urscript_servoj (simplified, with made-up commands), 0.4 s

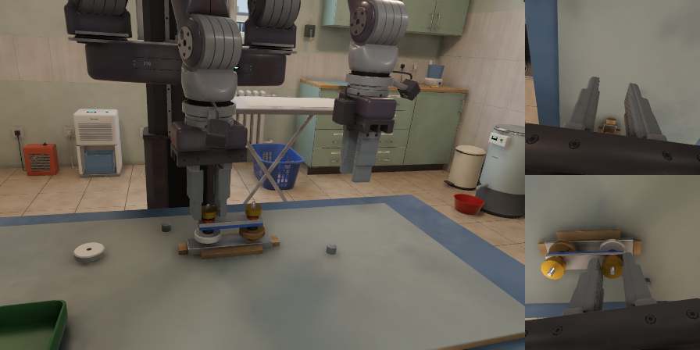R joints -23 46 28 74 0 31 -165, 472 -10 80, 0 0 -100, 16 -99 0, 26. L joints 6 16 63 65 0 35 -97, 451 233 121, 0 0 -100, 100 -1 0, 33. Torso joints 837. Base. Camera 952 -72 308, -90 26 -34, 26 96 6
right: servoj([-0.4093, 0.8109, 0.4939, 1.2915, -0.0015, 0.5453, -2.8885])
right: rq_move(184)
left: servoj([0.1116, 0.2810, 1.1062, 1.1416, 0.0047, 0.6078, -1.6958])
left: rq_move(166)
set_torso([0.837])
set_base([0.000, 0.000, 0.0000])

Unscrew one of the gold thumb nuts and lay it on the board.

right: servoj([-0.4108, 0.8129, 0.4932, 1.2859, -0.0052, 0.5545, -1.9189])
right: rq_move(150)
left: servoj([0.1115, 0.2798, 1.1065, 1.1425, 0.0047, 0.6075, -1.6957])
set_base([0.000, 0.000, 0.0003])
